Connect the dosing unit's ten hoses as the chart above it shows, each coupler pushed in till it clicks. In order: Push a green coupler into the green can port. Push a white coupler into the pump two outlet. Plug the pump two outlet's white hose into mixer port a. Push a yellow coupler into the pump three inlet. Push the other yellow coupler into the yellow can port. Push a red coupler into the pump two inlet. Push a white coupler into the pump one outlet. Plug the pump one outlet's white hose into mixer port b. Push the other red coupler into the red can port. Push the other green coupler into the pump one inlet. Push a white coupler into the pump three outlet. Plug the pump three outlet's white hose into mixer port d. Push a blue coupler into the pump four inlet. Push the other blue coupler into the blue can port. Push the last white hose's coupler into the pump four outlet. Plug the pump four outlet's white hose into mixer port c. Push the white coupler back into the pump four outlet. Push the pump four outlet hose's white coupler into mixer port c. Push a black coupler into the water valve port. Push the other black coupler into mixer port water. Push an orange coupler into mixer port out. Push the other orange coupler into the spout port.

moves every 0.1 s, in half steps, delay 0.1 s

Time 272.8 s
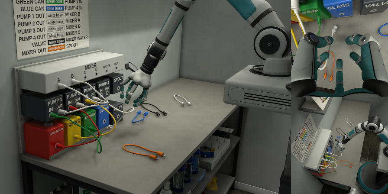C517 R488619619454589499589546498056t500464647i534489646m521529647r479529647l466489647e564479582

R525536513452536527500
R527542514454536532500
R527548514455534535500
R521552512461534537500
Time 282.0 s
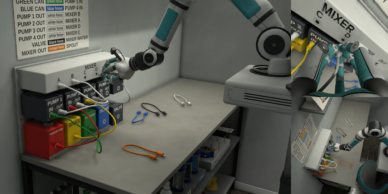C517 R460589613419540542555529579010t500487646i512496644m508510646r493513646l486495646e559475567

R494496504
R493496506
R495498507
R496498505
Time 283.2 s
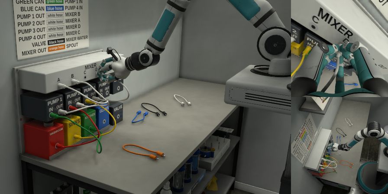C517 R456589615419539543555528578010t500488646i511496644m507510646r493513646l486495646e557478568

R483498513
R486496510
R485496512
hold
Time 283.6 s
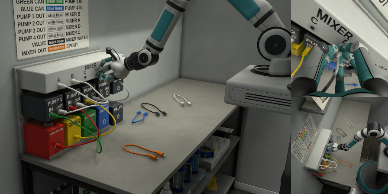C517 R455589615419539543555528578010t500488646i511497643m507510646r493513646l486495646e557478568

hold
R496496505t500519488i479507485m484478481r515478482l525508483
R506498500t500506497i493502496m495493495r505493496l508503496
R509498499t500499500i500500499m499500500r499500500l500501500
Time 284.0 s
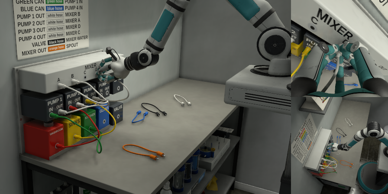C517 R455589615419539543555528579011t500487646i512496644m508510647r493513646l486495646e557478568

R507496498i500500499m500501500l499500500
Rt500500499i500500499r500500499
Rt500500499i501500500m500500499r500500499l500500499
Rt500497499i503499500m501502499r499501499l498499499
Rt500491500i508497502m505507499r496504499l494498499
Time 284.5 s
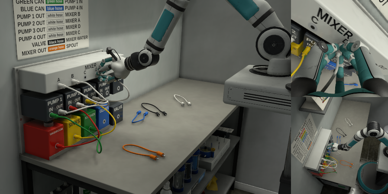C517 R456589615419539543555528578016t500485646i513496643m509512647r491516647l483494647e557477568

Rt500489500i513496502m507510499r492508499l489496499
Rt500490500i512496502m507509500r492508500l491497500
Rm504505501r496504501l495498501
R504498499t500498501i503499501l499500501
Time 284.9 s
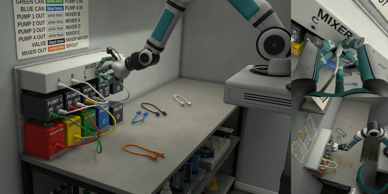C517 R456589615419539543555528578036t500474646i524492645m514521646r485522646l474492646e557477568

hold
hold
hold
hold
R515484495498508499500t500503500i497501500m498497500r502497500l503501500
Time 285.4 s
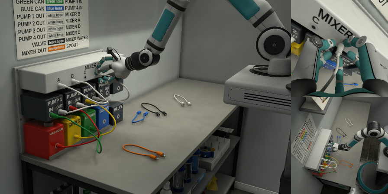C517 R456589615419539543555528578040t500472647i527491646m516523647r483523647l473491646e557477568

R528466487496516501500t500504499i497501499m498496499r502497499l504501499
R540448478490524503500t500511495i487504494m491488493r508488494l514504494
R551444478487532502500t500501500i499500500m499499500r501498500l502500500
R563462485482540498500t500503499i496501499m497496498r503496498l504501498
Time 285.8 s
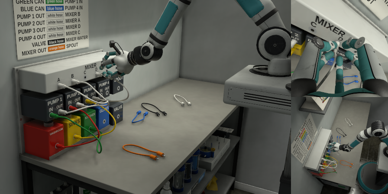C517 R463581611425541552565533568024t500480644i520494643m511515644r488516644l481494644e562471563

R574490495478546496500t500495502i504499503m504505503r497504503l495499503
R583520507473550492500i503499502
R587540513470552489500
R590548516467552490500
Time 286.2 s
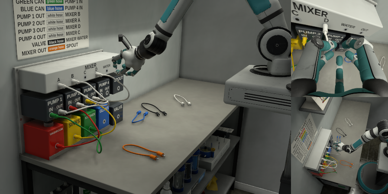C517 R480581611447554566585539535031t500476646i522493646m514519646r486519646l478493646e570465556

R588550515467554492500
R579552505464554493500
R567556491462552494500
R555562473459550496500
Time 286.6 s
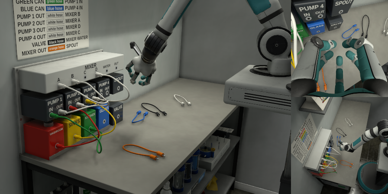C517 R498593612477573564592538490033t500475646i523492646m514520646r486520647l477493646e571464556

R540566459458548498500
R528564453462542499500
R519558454467536498500
R516544463475526499500
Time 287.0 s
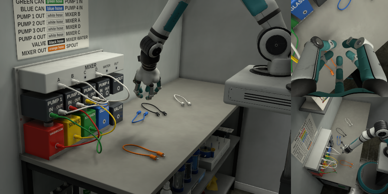C517 R506608603496590544582528450033t500475646i523492646m514520646r486520647l477493646e566468558

R511530476480518501500
R509514488489510500500
R505502498
R503498499
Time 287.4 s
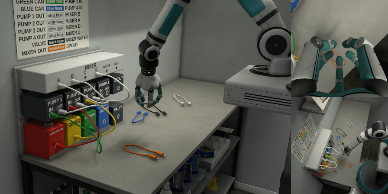C517 R507614598501594534575522438033t500475646i523492646m514520646r486520647l477493646e562471560

hold
hold
B500494500
B500484500
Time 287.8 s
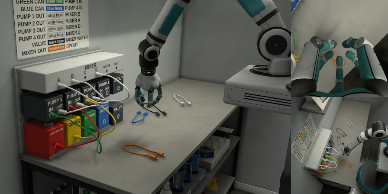C517 R507614597501594534575522438033t500475646i523492646m514520646r486520647l477493646e562471560

B500472501
B500462501
B501453501
B501446501
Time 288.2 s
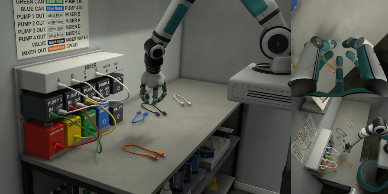C517 R514614609501594534575522438033t500475646i523492646m514520646r486520647l477493647e568471570

B501440502
B500437502
B500435501
B500436501
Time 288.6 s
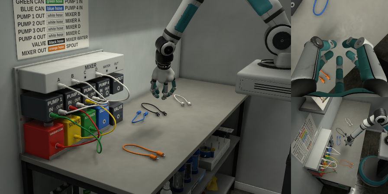C517 R527614632501594534576522438033t500475646i523492646m514520646r486520647l477493646e580471592

B501438501
B501443501
B501450501
B500458501
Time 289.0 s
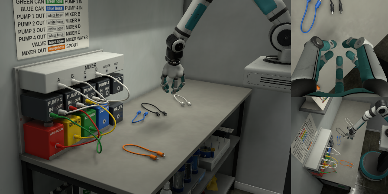C517 R539614655501594534576522439033t500475646i523492646m514520646r486520647l477493646e593471616

B500467501
B500478501
B500490500
hold
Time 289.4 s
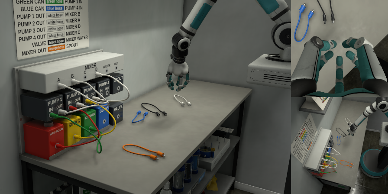C517 R545614667500594534576522439033t500475646i523492646m514520646r486520647l477493646e600471629

hold
hold
hold
hold
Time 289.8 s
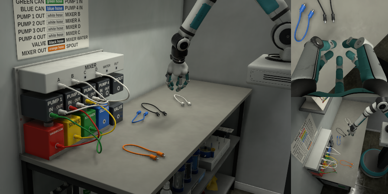C517 R545614666501594534576522439033t500475646i523492646m514520646r486520647l477493647e600471629

hold
hold
R488510509
R472522519501500498500
